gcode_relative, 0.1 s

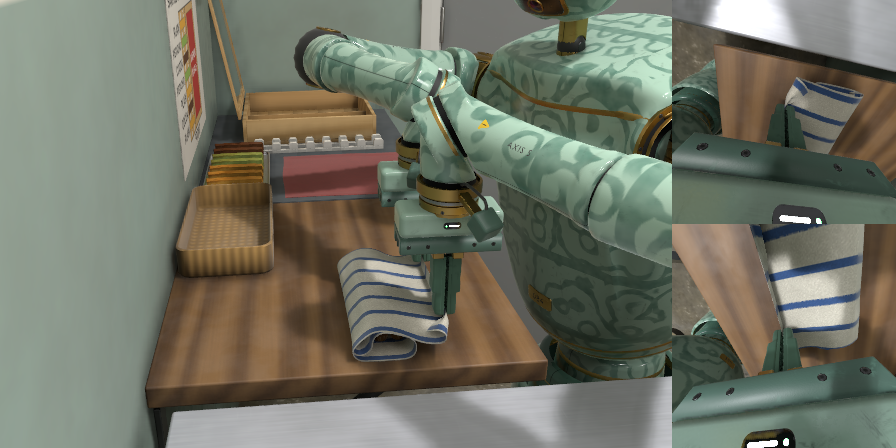R 410 57 50, 0 1 -100, 95 -30 -1, 2. L 449 189 49, -1 -2 -100, 95 -30 0, 2. Base. Camera 810 809 448, -32 -86 -39, -93 36 -2

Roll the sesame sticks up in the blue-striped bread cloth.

T1 G91 G1 X-1.7 Y0.2 Z-5.6 A0.0 B0.0 C0.0 S1.3
T2 G91 G1 X-1.5 Y0.5 Z-5.0 A0.0 B0.0 C0.0 S0.0
